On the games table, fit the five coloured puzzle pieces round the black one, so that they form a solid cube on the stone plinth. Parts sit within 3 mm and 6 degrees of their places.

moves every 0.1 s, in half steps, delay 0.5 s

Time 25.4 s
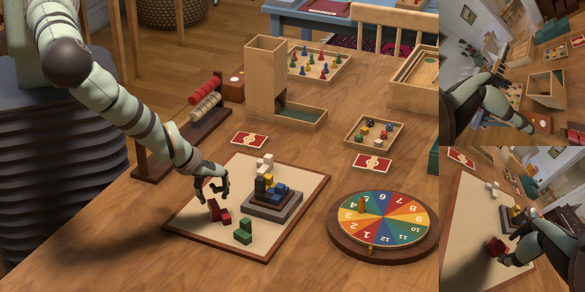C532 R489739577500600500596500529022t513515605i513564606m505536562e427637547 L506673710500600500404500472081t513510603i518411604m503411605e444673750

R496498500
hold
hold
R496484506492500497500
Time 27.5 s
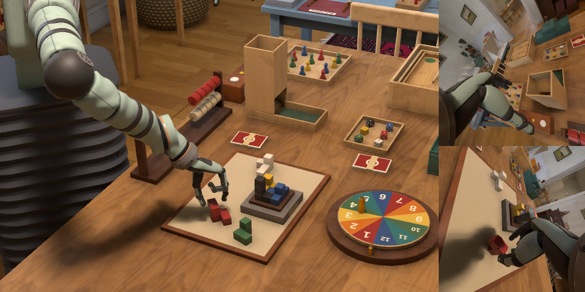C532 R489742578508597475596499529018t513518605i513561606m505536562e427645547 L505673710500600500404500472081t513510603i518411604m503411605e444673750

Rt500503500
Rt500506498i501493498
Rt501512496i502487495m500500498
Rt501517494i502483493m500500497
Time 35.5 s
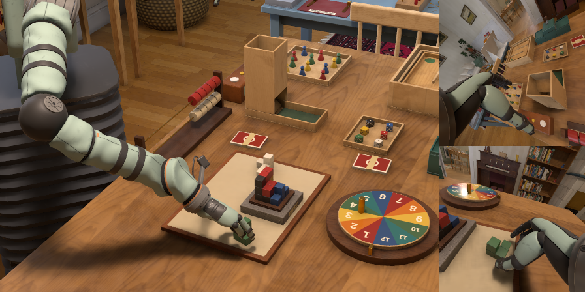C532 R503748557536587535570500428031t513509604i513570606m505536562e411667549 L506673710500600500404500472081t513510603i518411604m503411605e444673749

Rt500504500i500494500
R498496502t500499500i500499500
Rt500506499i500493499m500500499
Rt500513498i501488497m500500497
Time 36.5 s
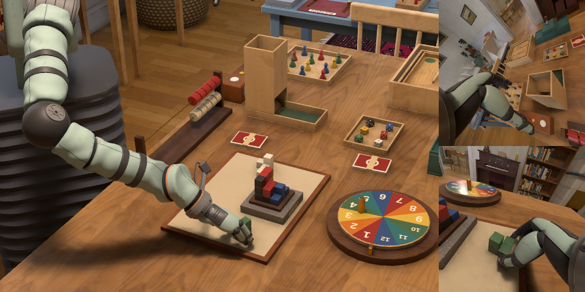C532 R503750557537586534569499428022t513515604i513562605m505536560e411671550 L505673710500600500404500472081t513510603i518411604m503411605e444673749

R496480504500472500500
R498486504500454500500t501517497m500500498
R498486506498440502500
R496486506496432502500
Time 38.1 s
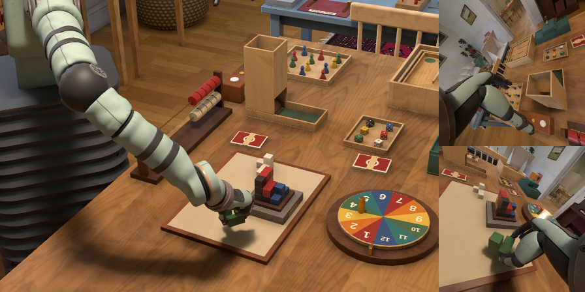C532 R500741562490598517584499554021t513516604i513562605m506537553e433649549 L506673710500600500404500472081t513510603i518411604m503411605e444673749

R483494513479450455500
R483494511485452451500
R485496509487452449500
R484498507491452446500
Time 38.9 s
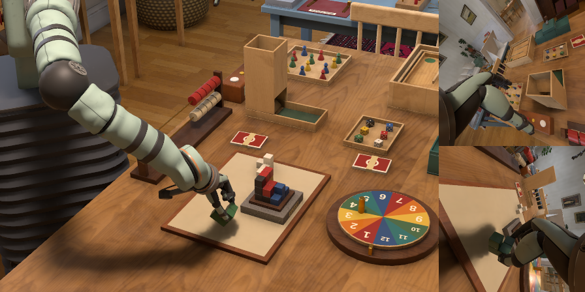C532 R497739567545589491522499598021t513516604i513562605m506537553e419652546 L505673710500600500404500472081t513510603i518411604m503411605e444673749

R491502509505480476500
R493512508501490488500
R493520508
R494514506
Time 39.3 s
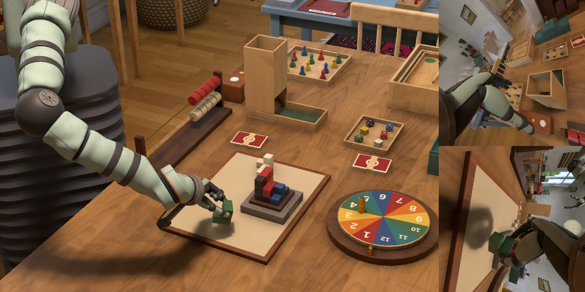C532 R495739569576564511486499599021t513516604i513562605m506537553e408667549 L505673710500600500404500472081t513510603i518411604m503411605e444673749

hold
hold
hold
R498502502
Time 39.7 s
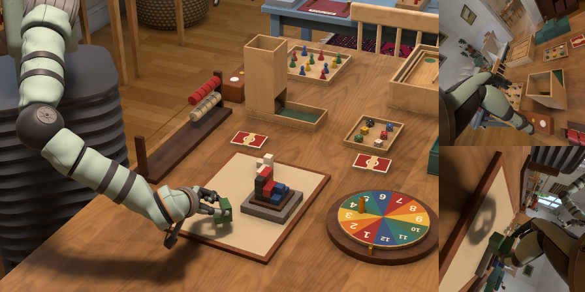C532 R494741571583551523474499596021t513516604i513562605m506537553e408674551 L506673710500600500404500472081t513510603i518411604m503411605e444673749

R498508502498502500500
R498508500
R498508500
R498506502
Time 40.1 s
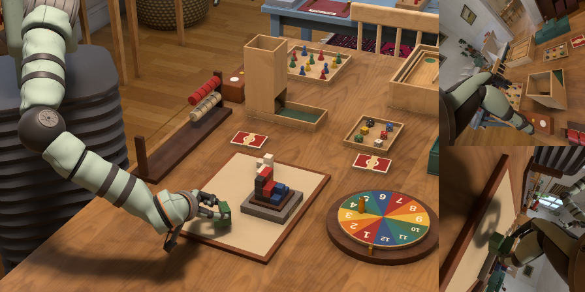C532 R493742571583551523474500596021t513516604i513562605m506537553e408674552 L505673710500600500404500472081t513510603i518411604m503411605e444673749

R498502502
R498500500
hold
hold
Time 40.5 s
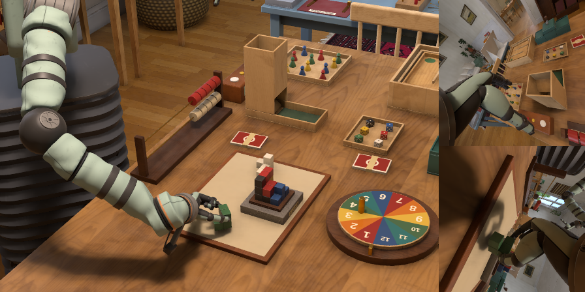C532 R493745571583551522475500597021t513516604i513562605m506537553e409676552 L505673710500600500404500472081t513510603i518411604m503411605e444673749

Rt501513498i501488498
R498498502t500504500i500496500
Rt500499500i500501500
Rt500499500i500501500
R498496500t501498500i501502500
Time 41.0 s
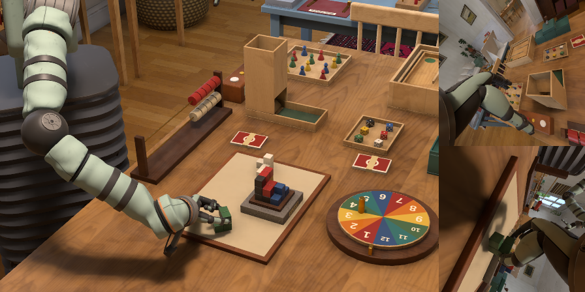C532 R493746571583551522475500597022t513515604i513562605m506537553e409676553 L505673710500600500404500472081t513510603i518411604m503411605e444673749

R496492500i500502500
R490480499t500494500i500505500m500500501
R484470497i500505500m500499505
R484470499500504502500t500496500i500504500m500499506
R488474501498514504500t500499500m500499506
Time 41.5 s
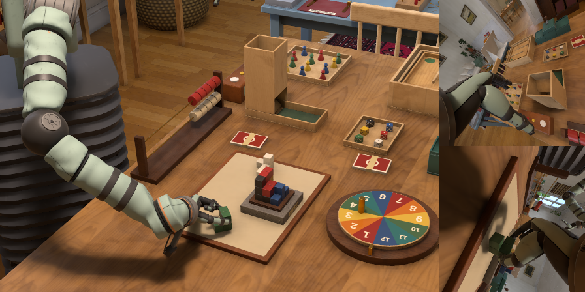C532 R493746571583551522475500597025t512513605i513564605m506537553e409676553 L505673710500600500404500472081t513510603i518411604m503411605e444673749

R494478502499530510500t500497500i500504500m500500504
R496484506499548516500m500500503
R498486508501560518500
R500486508503566520500
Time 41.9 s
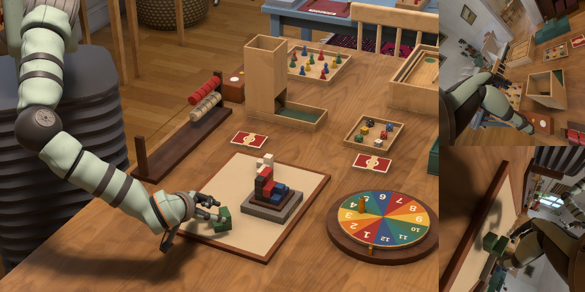C532 R491741570583552521476500597032t512508605i513569605m506536557e405672551 L505673710500600500404500472081t513510603i518411604m503411605e444673749

R502486508505568522500
R504486506507568520500
R504488504509568519500
R506488504513570517500
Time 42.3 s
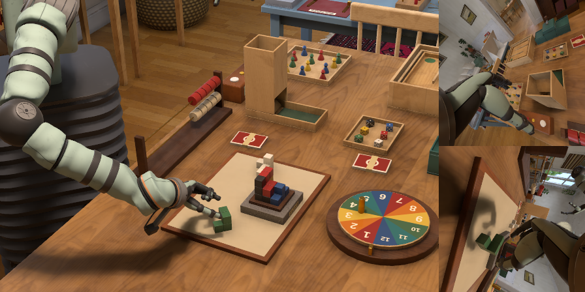C532 R490739570579561492510500600036t512506605i513573605m505536562e397667549 L505673710500600500404500472081t513510603i518411604m503411605e444673749

R506488504515570515500
R506488502517568515500
R506488500517568511500e523536511
R508488500519568509500e517552517
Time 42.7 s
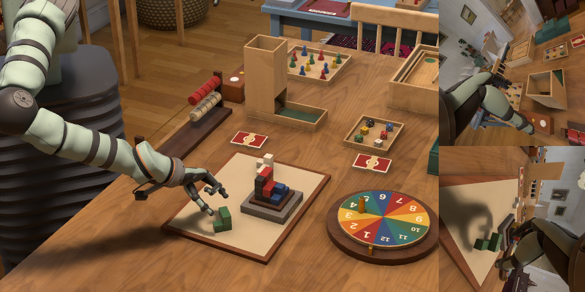C532 R491737571555574461558500581036t512506605i513573605m505536562e400659546 L505673710500600500404500472081t513510603i518411604m503411605e444673749

R508490500520568507500e514564525
R508490500520568503500e512568531
R506490500520568499500e512570537
R506490498522568497500e515570541
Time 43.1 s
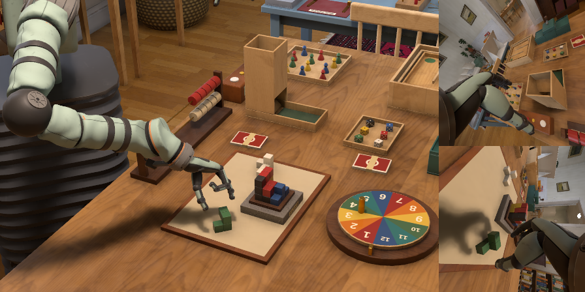C532 R492735571521585451592500540036t512506605i513573605m505536562e405664547 L505673710500600500404500472081t513510603i518411604m503411605e444673749

R506494498522568495500e517570547
R504498498519568491500
R502500498517570489500
R500502498515568487500
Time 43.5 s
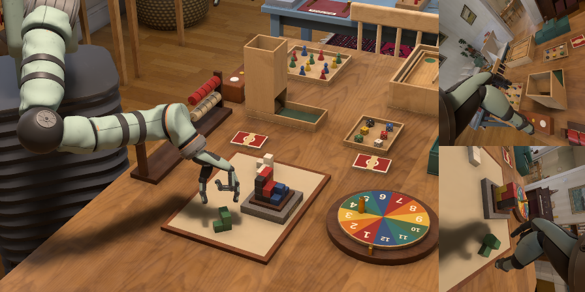C532 R493734571493593465598500481036t512506605i513573605m505536562e408679554 L505673710500600500404500472081t513510603i518411604m503411605e444673749

R498504498513568483500
R496504496509568481500e514548565
R494504498507560484500
R496506500505546486500
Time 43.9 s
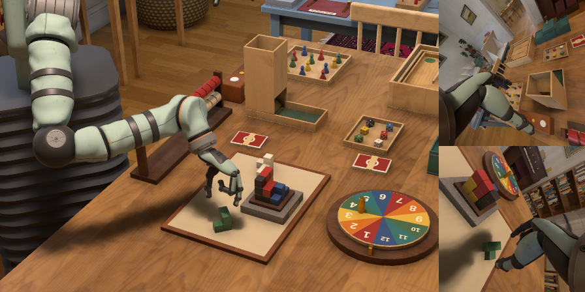C532 R494735571487598487575501434036t512506605i513573605m505536562e411694566 L506673710500600500404500472081t513510603i518411604m503411605e444673749

R496510498502528492500
R496510500500514496500
hold
R498498500
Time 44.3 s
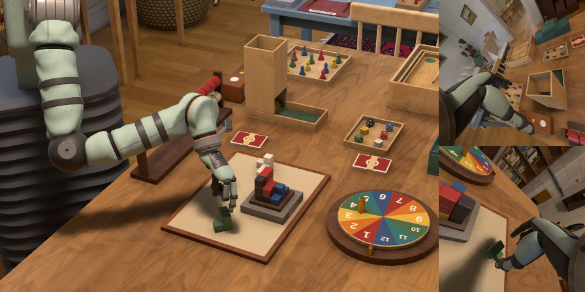C532 R494736571497600500536501407036t512506605i513573605m505536562e414705580 L505673710500600500404500472081t513510603i518411604m503411605e444673749

hold
hold
R498506500
R498516500498502498500t501503500i500498500
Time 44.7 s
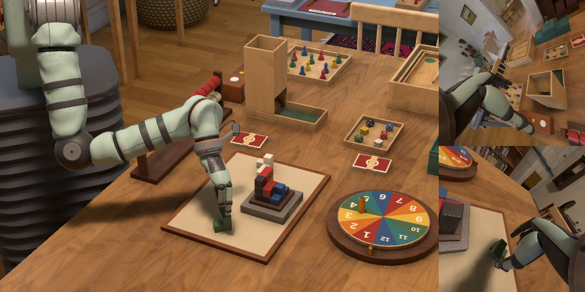C532 R494739571500600500527501404036t512506605i513573605m505536562e414708585 L506673710500600500404500472081t513510603i518411604m503411605e444673749

R498520502t501505500i500495500
R498520502t500505500
R498514502t500504500i500495500
R498508500t500504500i500495500
Rt500504500i500495500
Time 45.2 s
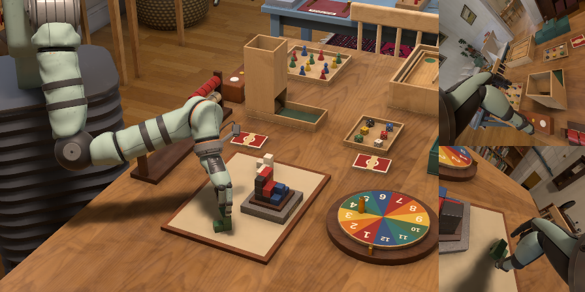C532 R494741571500600500526500403036t512506605i513573605m505536562e414707584 L505673710500600500404500472081t513510603i518411604m503411605e444673749

Ri500495500
R498496502t500504500i500495500
Rt500501500i500499500
Rt500506499i500494499
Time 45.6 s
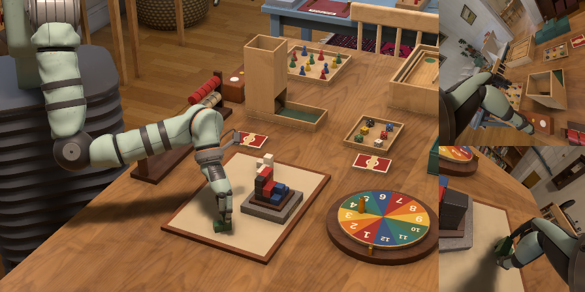C532 R494745571500600499526499403028t513511605i513568605m505536562e413707584 L506673710500600500404500472081t513510603i518411604m503411605e444673749

Rt500512498i501488498m500500498
Rt501517497i502483496m500500497
Ri502484496
R498494500t501518497i502483496m500500497
R498478500t501518496m500500497e504498496
R498460502500498500500e506498496
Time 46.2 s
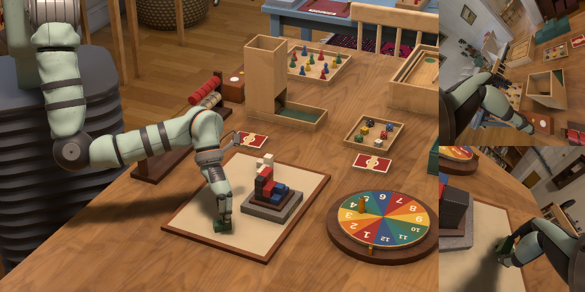C532 R494745571500600499526499403022t513515604i513562605m506536561e413707584 L506673710500600500404500472081t513510603i518411604m503411605e444673749

R498450502500488500500m500500497
R498442500500474500500
R498440498500456500500
R498442500500440500500m500501498e473448426
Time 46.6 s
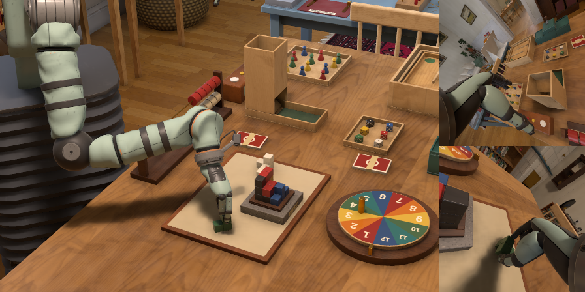C532 R494743571500600499526499403021t513515605i513561605m506536558e413707584 L506673710500600500404500472081t513510603i518411604m503411605e444673749

R504442506500432500500e475436419
R511446509500430500500e485434427
R523456517500430500500
R536466524502430500500
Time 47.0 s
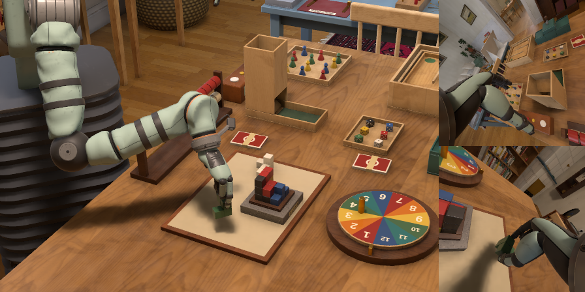C532 R494730571500600500550499414021t513515604i513562605m506536555e411704578 L506673710500600500404500472081t513510603i518411604m503411605e444673749

R544474527502428500500
R546482529502428500500
R546488529502430498500
R546492527502430498500
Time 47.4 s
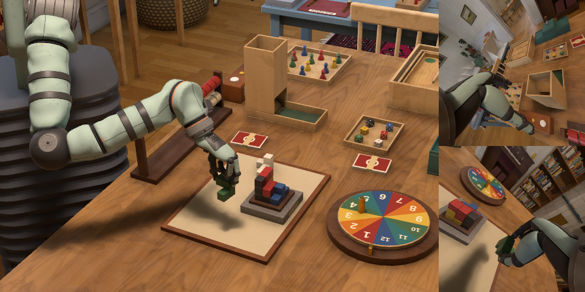C532 R497721573500600499584499446021t513515604i513562605m506537553e408690562 L505673710500600500404500472081t513510603i518411604m503411605e444673749

R546494529500430498500e554480499
R546496529500430498500e563490510
R548498529502430500500e571496518
R548500529502430500500e580500527
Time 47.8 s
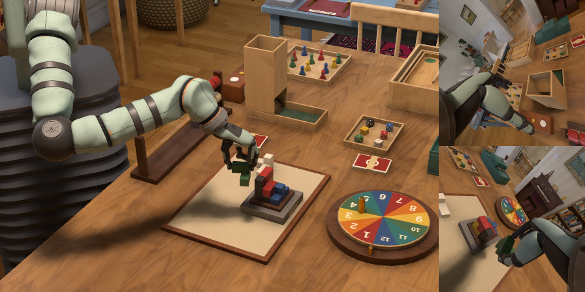C532 R509718580500600500600500504021t513515604i513562605m506537553e415681556 L506673710500600500404500472081t513510603i518411604m503411605e444673749

R546502529500430498500e582504537
R540508528500436498500
R523526517500452500500
R504540508500468500500
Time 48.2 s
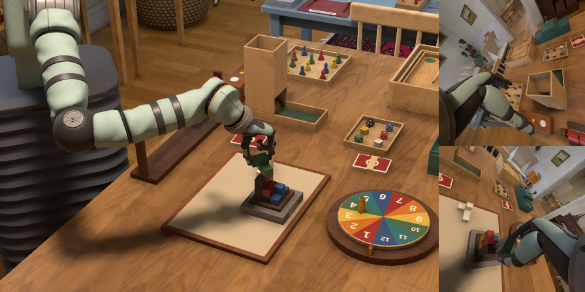C532 R520718586500600500583500555021t513515604i513562605m506537553e428677557 L505673710500600500404500472081t513510603i518411604m503411605e444673749

R496544502500484498500
R496538500
R496520500
hold
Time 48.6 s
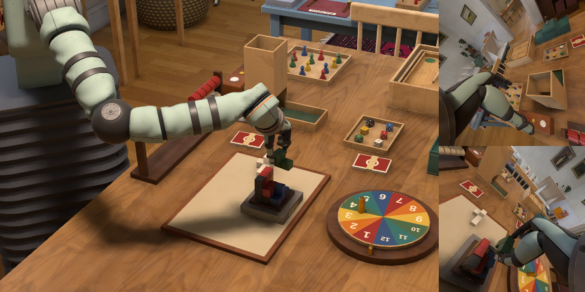C532 R527723591499600501553500585021t513515604i513562605m506537553e444679565 L506673710500600500404500472081t513510603i518411604m503411605e444673749

hold
R498496502
hold
hold
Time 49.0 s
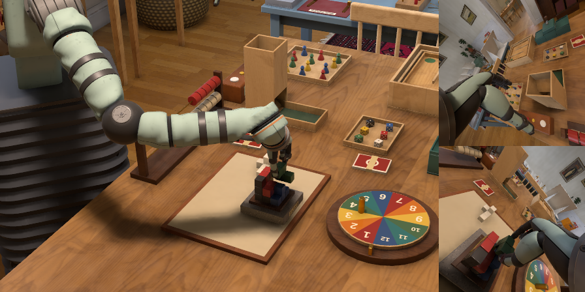C532 R527730591500600501549499587021t513515604i513562605m506537553e445682569 L505673710500600500404500472081t513510603i518411604m503411605e444673749

R496498500
R492500500498500500500
R490502501
R490502501
R492502500
R492502500
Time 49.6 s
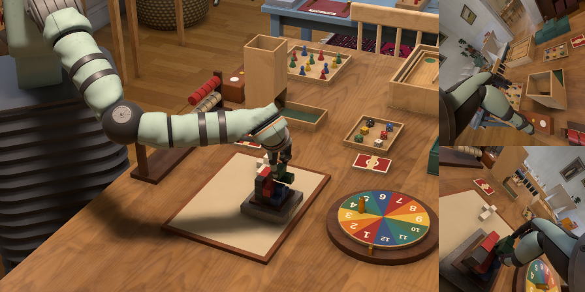C532 R527730591500600501549499587021t513515604i513562605m506537553e445682569 L506673710500600500404500472081t513510603i518411604m503411605e444673749

R490502499
R490502499
R492502500
R496502500
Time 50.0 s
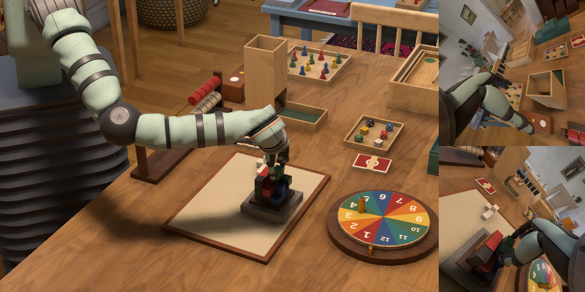C532 R525732590500600500549500587021t513515604i513562605m506537553e444683568 L506673710500600500404500472081t513510603i518411604m503411605e444673749

R498500502
R498498502
hold
hold
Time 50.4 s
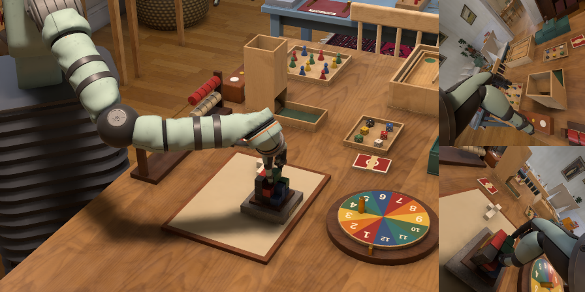C532 R524733590500600500549500587021t513515604i513562605m506537553e442683568 L506673710500600500404500472081t513510603i518411604m503411605e444673749

R498498500t501509499i501491499
Rt500499500i500499500
Ri500501500
Rt500499500i500501500
Rt500498500i500502500
R498492502t500497500i500502500
R496478502t500493500i500507500m500499503
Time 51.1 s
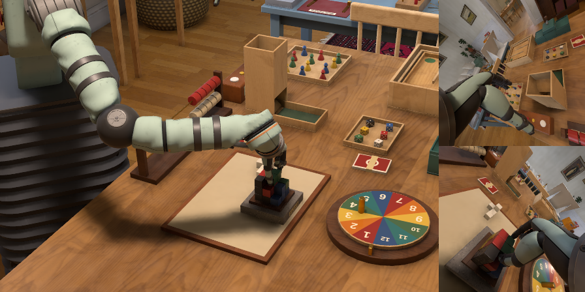C532 R524734590500600500549500587024t512514605i512563606m506537553e443684568 L505673710500600500404500472081t513510603i518411604m503411605e444673749

R496466506498500498500t500503500i500499500m500499509
R494464530498500496500t501507499i501493499
R490468561496500492500t500503500i500498500
R483482587489500483500t500503500i500497500
R481498607484500471500i500501500e473540516
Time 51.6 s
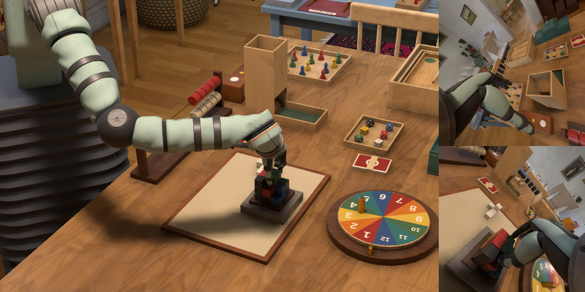C532 R524733590500600500549500587027t512512605i512565606m506537553e442683567 L506673710500600500404500472081t513510603i518411604m503411605e444673749

R479508614480498463500e472556532
R479514610480498461500e473562546
R483528587482500463500
R490542561484500469500
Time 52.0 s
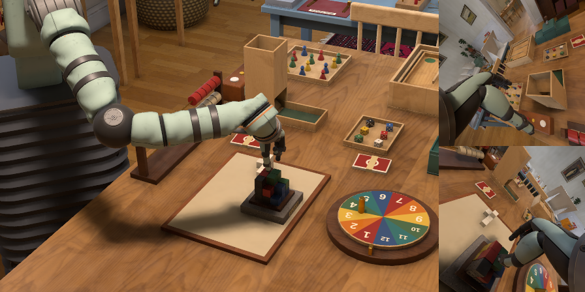C532 R523727599505600496550501587023t513514604i513563605m506536562e439683566 L506673710500600500404500472081t513510603i518411604m503411605e444673749

R498544530489498481500
R502538506493500490500
R502522496498500496500
R500504498
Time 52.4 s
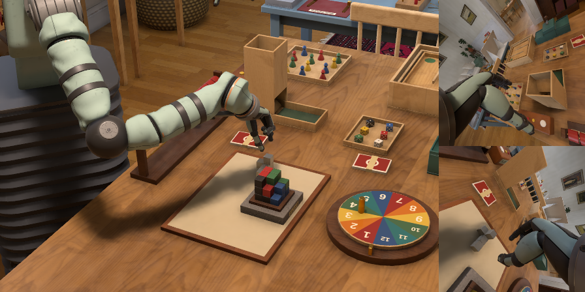C532 R520731624534592480549500587021t513516605i513563605m506536562e433696575 L506673710500600500404500472081t513510603i518411604m503411605e444673749

hold
hold
R500506500
R502516498500500498500t500503500i500498500
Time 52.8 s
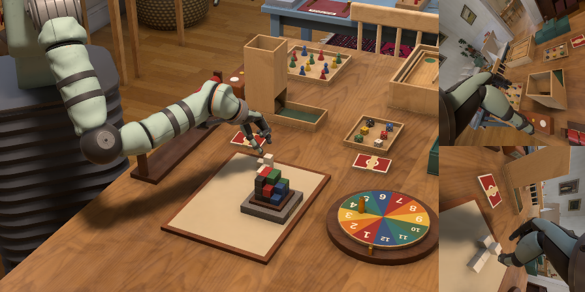C532 R520739628543587475549501587021t513516605i513563605m506536562e429701580 L506673710500600500404500472081t513510603i518411604m503411605e444673749

R504518498t500505500i500495500
R504518498t500505500
R502514498t500505500i500496500
R500508498t500504500i500496500
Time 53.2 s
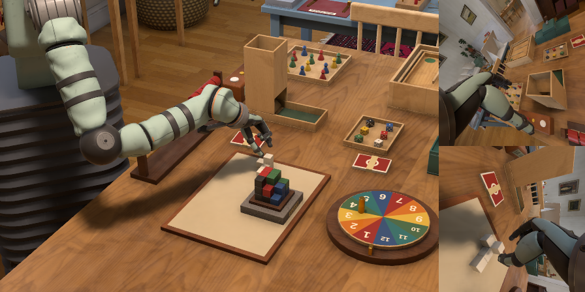C532 R520739628543587475549501587021t513516605i513563605m506536562e429701580 L505673710500600500404500472081t513510603i518411604m503411605e444673749

Rt500504500i500496500
R498498502t500504500i500496500
Rt500504500i500495500
Rt500505500i500495500
